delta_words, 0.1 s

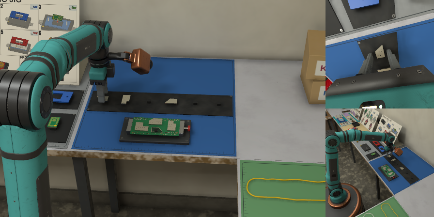R -221 1026 1415, 0 100 0, 9 0 100, 40. Camera 1056, -1 61 79, 100 2 0

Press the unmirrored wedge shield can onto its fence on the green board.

R down 8
